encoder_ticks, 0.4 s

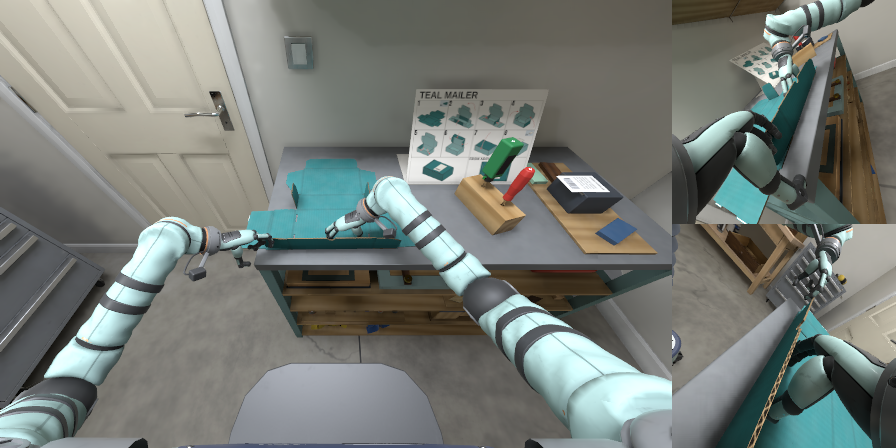R joints 45 18 -28 81 93 -97 -20, 485 -25 14, 1 1 -100, 2 100 1, 68, tips 12 -1 104, 18 80 105, 3 79 105. L joints 12 39 -7 112 96 -80 0, 420 198 40, -1 -31 -95, -64 73 -22, 39, tips 12 -4 96, 12 -75 97, 5 -37 63. Torso joints 282. Base. Head 0 46. Camera 114 1 545, 63 0 -78, 0 -100 0
2555,2249,1725,2973,3104,947,1825,68,12,-1,104,18,80,105,3,79,105,2188,2495,1968,3327,3142,1137,2049,39,12,-4,96,12,-75,97,5,-37,63,282,0,0,2048,2049,2571

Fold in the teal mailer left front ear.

2555,2246,1720,2962,3100,945,1821,68,14,0,105,18,79,105,5,81,107,2227,2404,1927,3353,2842,1158,2285,38,12,-5,95,13,-73,96,5,-37,63,281,0,0,2048,2050,2571
